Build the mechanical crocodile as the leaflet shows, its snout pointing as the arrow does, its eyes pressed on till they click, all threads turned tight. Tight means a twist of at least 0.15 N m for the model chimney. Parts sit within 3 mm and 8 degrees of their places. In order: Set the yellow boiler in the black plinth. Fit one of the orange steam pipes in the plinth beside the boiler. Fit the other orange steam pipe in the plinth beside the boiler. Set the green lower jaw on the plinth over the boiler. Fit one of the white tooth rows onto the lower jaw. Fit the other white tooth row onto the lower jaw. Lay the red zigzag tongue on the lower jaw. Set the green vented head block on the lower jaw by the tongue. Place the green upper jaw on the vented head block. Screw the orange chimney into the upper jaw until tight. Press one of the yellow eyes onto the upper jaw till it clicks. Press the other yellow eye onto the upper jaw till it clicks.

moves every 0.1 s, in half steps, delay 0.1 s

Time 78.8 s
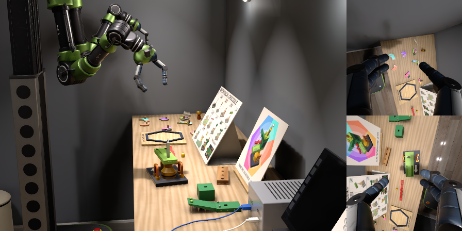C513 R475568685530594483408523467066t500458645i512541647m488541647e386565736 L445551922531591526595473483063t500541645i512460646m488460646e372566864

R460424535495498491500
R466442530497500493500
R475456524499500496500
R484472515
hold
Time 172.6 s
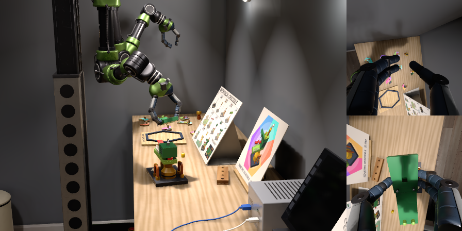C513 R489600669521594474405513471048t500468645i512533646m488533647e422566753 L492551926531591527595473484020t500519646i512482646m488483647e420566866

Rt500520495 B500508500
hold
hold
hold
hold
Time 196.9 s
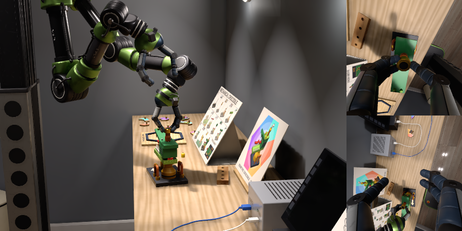C513 R486551604535592481410527465066t500458645i512541647m488541646e403566648 L488609669500600499406500467019t500519645i512483646m488483646e436540727

L497498503
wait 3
L497498503500492500500t500491497i500507498m500506498
L497498503500480500500t500498500i500501500m500501500
L497498503500446500500t500501500i500499500m500499500
L497500503500410500500t500503500i500498500m500498500
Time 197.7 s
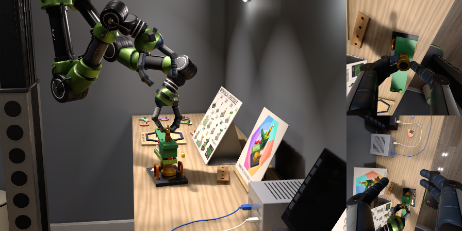C513 R486551604535592481410527465066t500458645i512541646m488541646e403566648 L488609669500600499407500464020t500520645i512482646m488482646e435540727

L497500503500384500500i500498500m500498500
L496498501500374500500
L498496501498370501500
L497496499497370499500
L497498499497370499500
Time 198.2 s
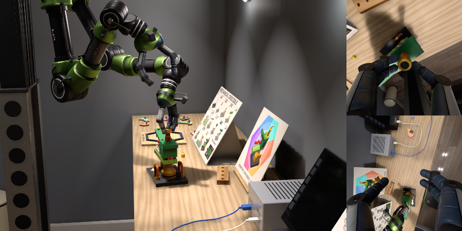C513 R486551604535592481410527465066t500458645i512541647m488541646e404566648 L488610670500600501457501410026t500523645i512480646m488480646e425551736

L498498501497372499500
L498498501497372499500t500499499
L498498501497378499500
L497496499497412497500t500498499
hold
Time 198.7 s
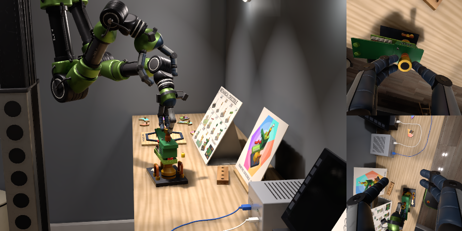C513 R486551604535592481410527465066t500458645i512541647m488541646e404566648 L488610670499600501546501411027t500524645i512480646m488480646e414557740

hold
hold
L498498501500498500500
hold
hold
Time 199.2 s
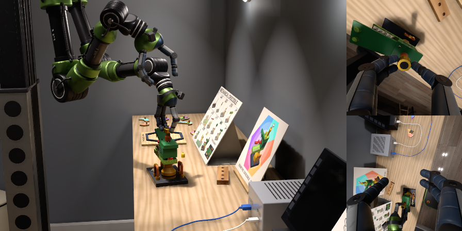C513 R486551604535592481410527465066t500458645i512541647m488541646e404566648 L488609669500600499563499423025t500522645i512480646m488480646e412558741

hold
L497500503500506500500t500497501i500505500m500504500
L497500503500520500500
L497500503500554500500t500502501
L497500503502588499500t500499500i500501500m500499500
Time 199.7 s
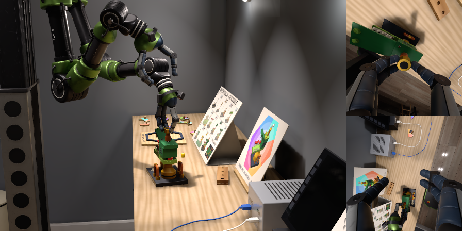C513 R486551604535592481410527465066t500458645i512541647m488541646e404566648 L488609669500600499561500421023t500522645i512482647m488482646e412558741

L499500503500614500500t500492497i500505498m500503499
L500498500498624501500t500484495i500509497m500508497
L498498501498628501500t500482493i500511496m500511496
L496498501497630499500t500482493i500512496m500511496
L496498501498630501500
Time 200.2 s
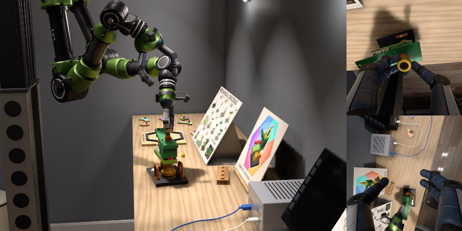C513 R486551604535592481410527465066t500458645i512541647m488541646e404566648 L488610669500600501482501402020t500520645i512483646m488483646e420554738

L497496503498630501500
L497496503499630503500t500484494m500511496
L496496501499622503500i500512495
L496496501499588503500
hold
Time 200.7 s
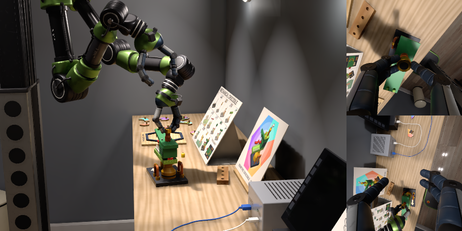C513 R486551604535592481410527465066t500458645i512541647m488541646e404566648 L488610670501600500411501454020t500520645i512483646m488483646e433543730

hold
L496496501500506500500
hold
hold
hold
L496496501500492500500t500492497i500506498m500506498
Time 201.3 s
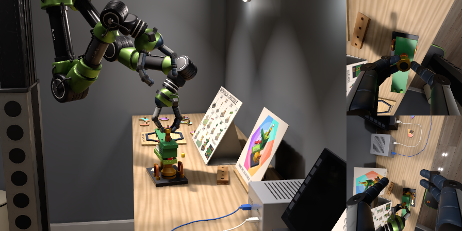C513 R486551604535592481410527465066t500458645i512541647m488541646e403566648 L488610670500600500406500467020t500520645i512483646m488483646e436540727

L496496501500480500500t500501500i500501500m500501500
L496496501500446500500t500502500i500499500m500499500
L497498503500412500500t500502500i500498500m500498500
L497498503500388500500
L497498503498376501500t500501500
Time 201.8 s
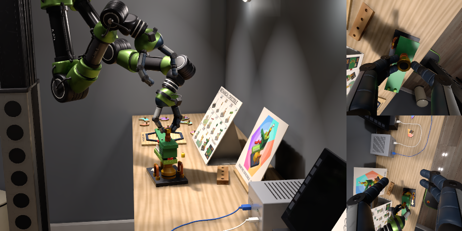C513 R486551604535592481410527465066t500458645i512541647m488541646e403566648 L488610669501600500417501444024t500522645i512481646m488481646e433543730

L496498501498372501500i500499500
L496498501497370499500
L496498501497370499500
L498498501497372499500
L498498501497372499500
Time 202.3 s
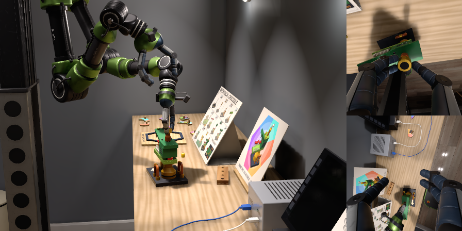C513 R486551604535592481410527465066t500458645i512541647m488541646e404566648 L488610670500600501484501401026t500523645i512480646m488481646e420554739

L497498499497378499500
L497496499497412497500t500499500
L497498499
L498498501499482498500
Lt500499500i500498500m500498500
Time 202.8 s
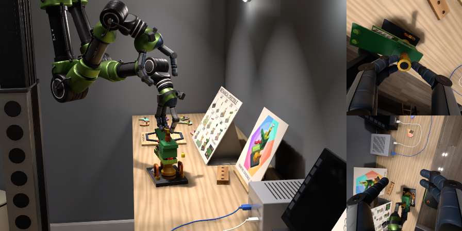C513 R486551604535592481410527465066t500458645i512541647m488541646e404566648 L488610669500600499562499421026t500523645i512480646m488481646e412558741

hold
L498498501
hold
L496498501500504500500t500496500i500505500m500504500
L496498501500510500500i500505500
L497498503500534500500t500501500
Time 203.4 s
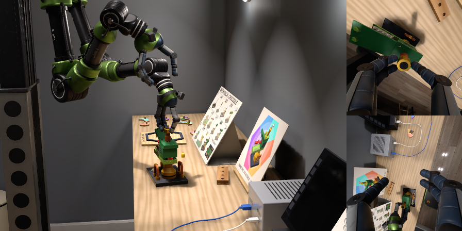C513 R486551604535592481410527465066t500458645i512541647m488541646e404566648 L488610669500600500563500423026t500522645i512479646m488479646e412558740

L497498503500570500500i500501500m500504500
L497500503500602500500t500494498i500504498m500503499
L498498501500620500500t500486496i500509497m500507498
L500498500498628501500t500480493i500513495m500509496
L498498501498630501500t500482493m500510496
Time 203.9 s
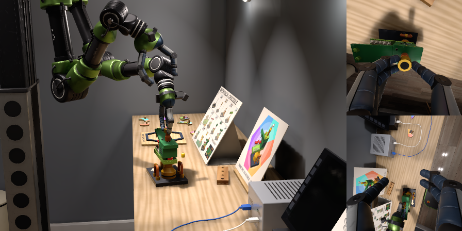C513 R486551604535592481410527465066t500458645i512541647m488541646e404566648 L488610670500600501527501404022t500522645i512482646m488484646e417556740

L498498501498630501500
L498496501498630501500
L498496501498630501500t500484494m500511496
L498496501499630503500
L496496501499608503500
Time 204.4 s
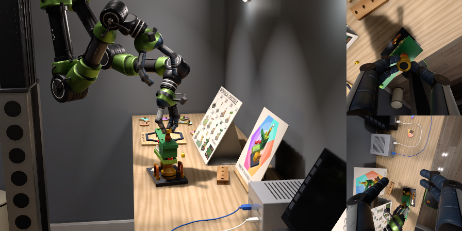C513 R486551604535592480410527465066t500458645i512541646m488541646e404566648 L488610670501600500432501426019t500520645i512483646m488484646e429547733

L496496501499568503500
hold
hold
hold
hold
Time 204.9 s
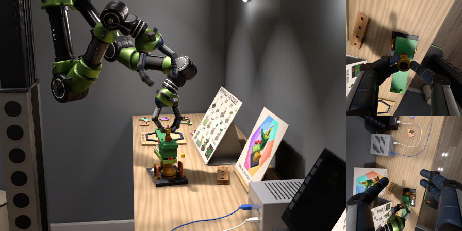C513 R486551604535592481410527465066t500458645i512541647m488541646e404566648 L488610670500600499406500466019t500520645i512483646m488484646e436540727

L498496501502494499500t500488496i500510497m500508497
L498496501502480499500t500496499i500503499m500503499
L498496501502446499500t500501500i500499500m500499500
L498498501500412500500t500502500i500498500m500498500
L498498501500386500500i500498500
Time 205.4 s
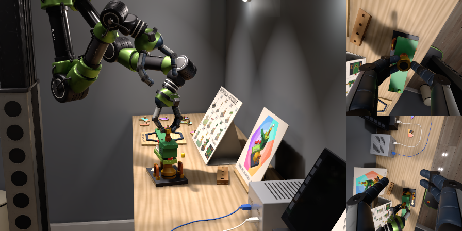C513 R486551604535592481410527465066t500458645i512541647m488541646e404566648 L488610670500600500408500461021t500520645i512482646m488483646e435541728

L499498503498376501500
L497498503498372501500
L496498501497372499500
L496498501497370499500
L496498501497370499500
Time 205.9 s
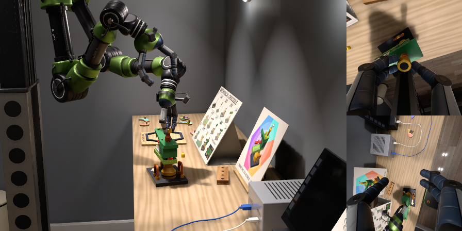C513 R486551604535592481410527465066t500458645i512541647m488541646e404566648 L488610669500600501474501403025t500523645i512480646m488481646e423552737

L498498501497370499500t500500499
L498498501497378499500
L499496498497414497500
hold
L497498499499482498500t500499500
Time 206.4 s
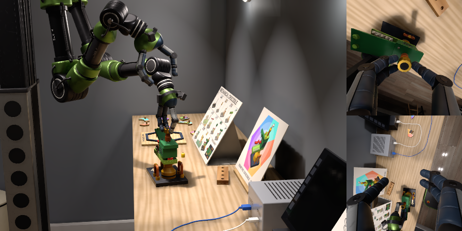C513 R486551604535592481410527465066t500458645i512541647m488541646e404566648 L489610670500600500557500418026t500523644i512480646m488481646e413558740

hold
hold
hold
hold
L497498503500506500500t500498501i500504500m500498500
L497498503500520500500
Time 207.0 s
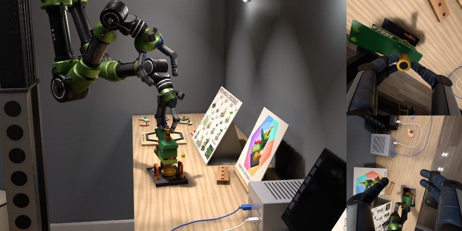C513 R486551604535592481410527465066t500458645i512541646m488541646e404566648 L489610669500600500564499423025t500522644i512480646m488480646e412558740

L497498503500554500500t500498501m500498501
L497498503500588500500t500498499i500502499m500502500
L499498503500614500500t500491497i500506498m500507499
L498498501498624501500t500485494i500510496m500512496
L498498501498628501500t500484494i500511496m500511496
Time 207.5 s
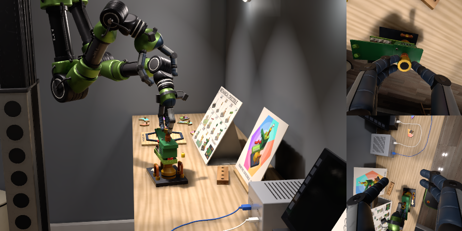C513 R486551604535592481410527465066t500458645i512541647m488541646e404566648 L489610670500600501527501404023t500522645i512483646m488481646e416557740

L496498501498630501500t500484494i500511496m500511496
L496496501498630501500
L497496503498630501500
L497496503498630501500
L497496503499622503500
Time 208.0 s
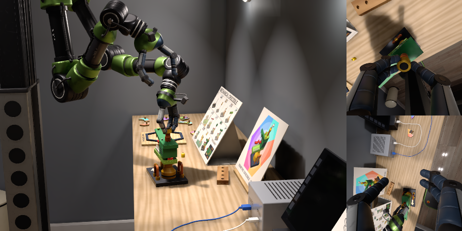C513 R486551604535592481410527465066t500458645i512541647m488541646e404566648 L488610669501600500439501421020t500520644i512484646m488483645e428548734

L497496503501588502500
L497496503501548502500
hold
Lt500490497i500507498m500507498
Lt500488496i500509498m500508498
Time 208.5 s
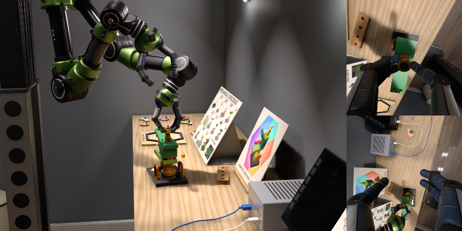C513 R486551604535592481410527465066t500458645i512541647m488541646e403566648 L488610669500600500406500465020t500520644i512484646m488483645e436540727

Lt500486495i500510497m500509497
L496496501500496500500t500493498i500505499m500505499
L496496501500490500500t500500499i500500499m500500499
L496498501500466500500t500502500i500499500m500499500
L498498501500428500500i500499500m500499500
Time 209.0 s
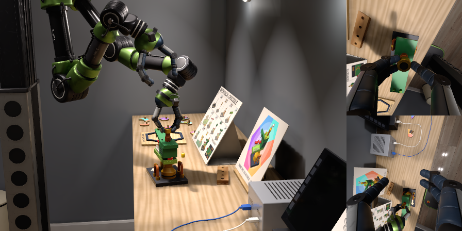C513 R486551604535592481410527465066t500458645i512541647m488541646e403566648 L488610669500600500407500463022t500521645i512483646m488481646e436540727

L496498501500398500500i500499500
L496498501500380500500
L496498501498374501500
L496498501497370499500
L496498501497370499500
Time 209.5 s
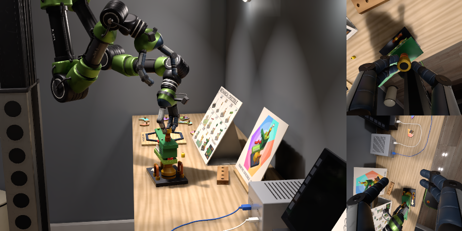C513 R486551604535592481410527465066t500458645i512541647m488541646e404566648 L488610669500600501457501410024t500522645i512481646m488481646e427549734

L498498501497370499500
L498498501497372499500
L497498499499372498500
L497498499497394497500
L499496498497432497500
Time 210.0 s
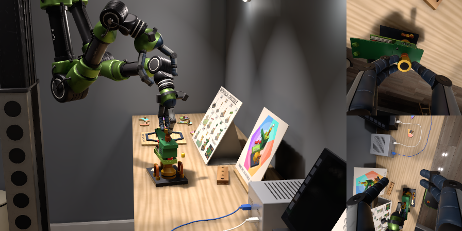C513 R486551604535592481410527465066t500458645i512541647m488541646e404566648 L488610670499600501538501408025t500523645i512481646m488481646e415557740

hold
Lt500499500
Lm500500499
Lt500499500i500501499
Lt500498501i500499500m500499500
L496498501500508500500t500497501m500498501
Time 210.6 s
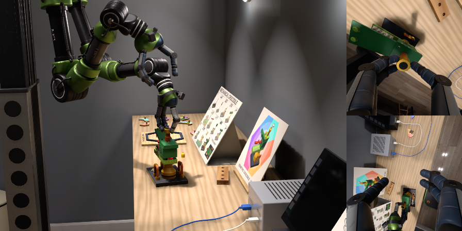C513 R486551604535592481410527465066t500458645i512541647m488541646e404566648 L489610669500600499564499423024t500522645i512480646m488480646e412558740

L496498501500520500500t500497501i500499501
L494500502502552499500t500499500
L494500502502588499500t500495498i500504499m500504499
L496500501500614500500t500493497i500506498m500506498
L498498501498624501500t500490496i500507498m500507498
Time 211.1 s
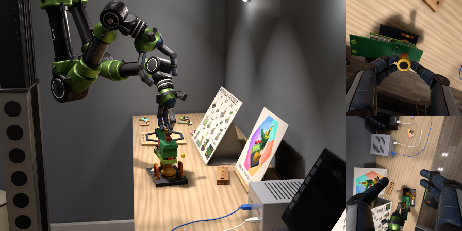C513 R486551604535592481410527465066t500458645i512541646m488541646e404566648 L488610669500600501535501406023t500520646i512480646m488480646e414557740

L498498501498628501500t500489496i500507498m500506498
L497496503498630501500t500489495i500509497m500506498
L497496503498630501500t500487495i500510497m500508498
L499496503498630501500t500486494i500511496m500509497
L499496503499630503500t500485494i500512496m500510497
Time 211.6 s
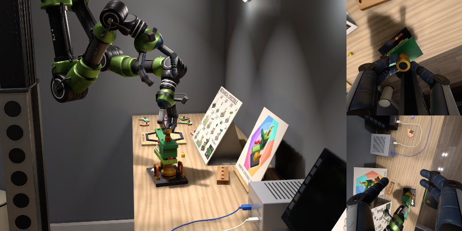C513 R486551604535592481410527465066t500458645i512541646m488541646e404566648 L488610669501600501447501415020t500519644i512481646m488482645e425551735

L499496503499624503500
L498496501499590503500
hold
hold
hold
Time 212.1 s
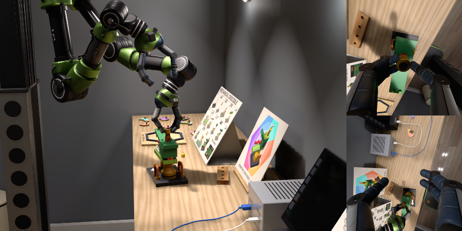C513 R486551604535592481410527465066t500458645i512541647m488541646e404566648 L488610669500600499406500465020t500518644i512481646m488482645e436540727

hold
hold
L500496500500494500500t500493498i500506499m500505499
L500496500500482500500t500501500i500501500m500501500
L501496502500446500500t500502500i500499500m500499500
L500498500500412500500i500498500m500498500
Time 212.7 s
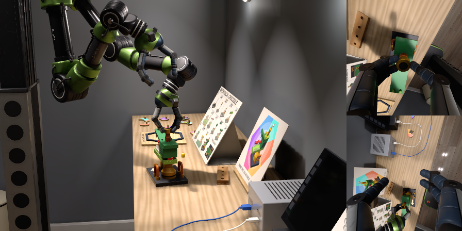C513 R486551604535592481410527465066t500458645i512541647m488541646e404566648 L488610669500600499407500463021t500519645i512481646m488481646e436540727

L499498503500386500500
L497498503500374500500
L495498504500372500500
L496498501497370499500m500501500
L496498501497372499500
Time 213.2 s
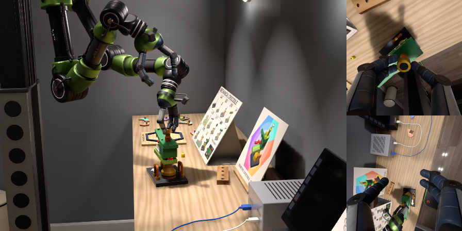C513 R486551604535592481410527465066t500458645i512541647m488541646e404566648 L488610669500600501457501410025t500522645i512479646m488479646e426550735

L498498501497372499500
L498498501497372499500t500498500
L498498501497378499500t500498500
L497496499497412497500t500497499
hold
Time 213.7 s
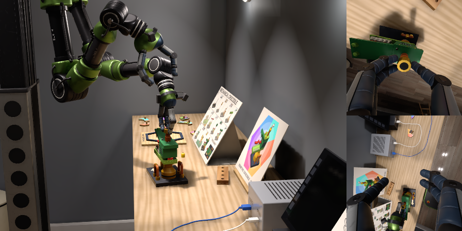C513 R486551604535592481410527465066t500458645i512541647m488541646e404566648 L489610669499600500546501411025t500522645i512479646m488480646e414557740

L497496499499482498500
hold
L496498501500498500500
hold
hold
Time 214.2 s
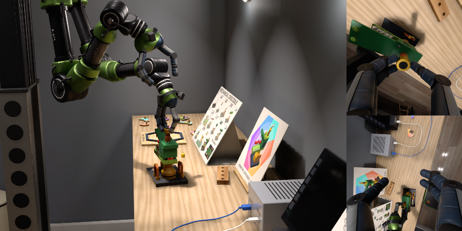C513 R486551604535592481410527465066t500458645i512541647m488541646e404566648 L489610669500600499564499423024t500520644i512479646m488480646e412558740

hold
hold
L497500503i500501499
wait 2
L498498505500506500500t500502501i500498501m500503501
L498498505500520500500t500503501
L498498505500554500500m500504501
L497500503500588500500m500500499
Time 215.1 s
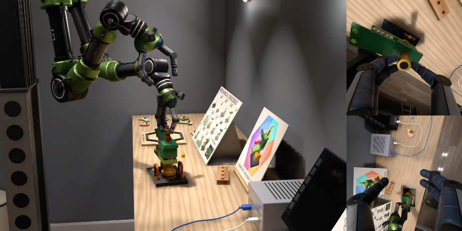C513 R486551604535592481410527465066t500458645i512541647m488541646e404566648 L488610669500600500558500419025t500523645i512478646m488482647e412558741

L498500501500612500500t500494499i500504499m500503499
L498498501500624500500t500489497i500508498m500506498
L498498501498628501500t500484494i500512496m500510496
L498496501498630501500t500484494i500510497m500512496
L496496501498630501500m500512495
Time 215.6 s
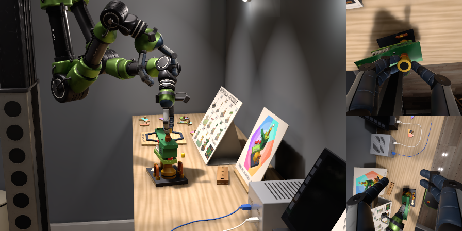C513 R486551604535592481410527465066t500458645i512541647m488541646e404566648 L488610670500600501482501402020t500521645i512483645m488484646e420554738

L497496503498630501500t500484494i500509497m500513495
L497496503498630501500
L496496501499622503500
L496494501499588503500
L496494501499548503500
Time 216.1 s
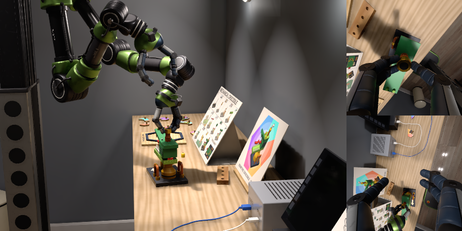C513 R486551604535592481410527465066t500458645i512541646m488541646e404566648 L488610670501600500411501454020t500520644i512483645m488484646e433543730

hold
L496496501500506500500
hold
hold
hold
L496496501500494500500t500492498i500505499m500507498
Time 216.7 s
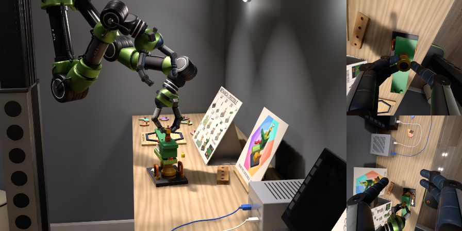C513 R486551604535592481410527465066t500458645i512541647m488541646e403566648 L488610670500600500406500467020t500520644i512482645m488484646e436540727

L496496501500480500500t500501500i500501500m500501500
L496496501500446500500t500502500i500499500m500499500
L498496501500412500500i500498500m500499500
L497498503500386500500
L497498503498376501500
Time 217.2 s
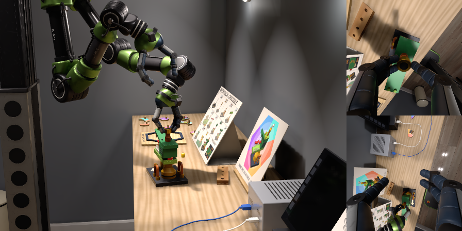C513 R486551604535592481410527465066t500458645i512541647m488541646e403566648 L488610669500600500417501444024t500522645i512481646m488481647e433543730

L497498503498372501500m500501499
L496498501497372499500
L496498501497372499500
L498498501497372499500
L498498501497370499500
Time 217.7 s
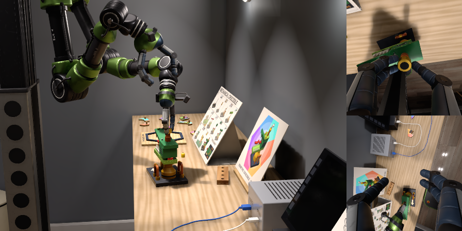C513 R486551604535592481410527465066t500458645i512541646m488541646e404566648 L488610670500600501493501400025t500523645i512480646m488482646e420554738

L498498501497378499500
L497498499497412497500t500498499
L497498499
L497498499499482498500
L498498501
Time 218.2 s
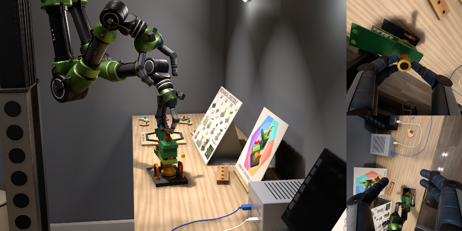C513 R486551604535592481410527465066t500458645i512541647m488541646e404566648 L488610670500600500560500420025t500523644i512480646m488482646e412558741

hold
Lt500499500
L497498503500504500500t500503502i500503501m500498501
L497498503500510500500
L497498503500534500500t500503501i500503501
